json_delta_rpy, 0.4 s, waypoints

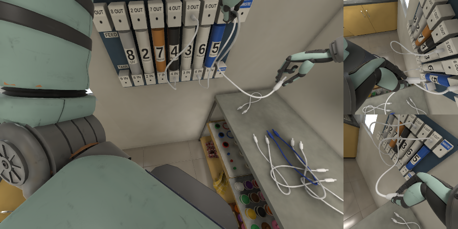R 553 -101 1231, -15 7 -99, 43 90 0, 4, tips 14 25 105, 14 46 105, 6 38 52. L 495 116 1403, 79 0 -61, 55 -43 71, 1, tips 12 -30 104, 18 -46 106, 3 -43 105. Base. Head 32 52. Camera 72 41 1485, 50 33 -80, 53 -85 -2

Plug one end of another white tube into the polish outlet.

{"right": {"position": {"x": 0.1, "y": -1.2, "z": -0.3}, "rotation": {"roll": 0.1, "pitch": 0.0, "yaw": 0.0}, "grip": 0.00, "thumb": {"thumb_x": 1.8, "thumb_y": 28.0, "thumb_z": -12.0}, "index": {"index_x": 5.3, "index_y": -24.1, "index_z": -13.0}}, "left": {"position": {"x": 0.2, "y": -1.5, "z": 0.0}, "rotation": {"roll": -0.2, "pitch": 0.3, "yaw": 0.1}, "grip": 0.00, "thumb": {"thumb_x": 1.4, "thumb_y": -7.7, "thumb_z": -2.6}, "index": {"index_x": 0.0, "index_y": 5.8, "index_z": -2.5}, "middle": {"middle_x": 0.3, "middle_y": 2.1, "middle_z": -0.9}}, "base": {"forward": 0.0, "left": -0.1, "turn_left": 0.0}, "head": {"pan": -0.2, "tilt": -1.8}}
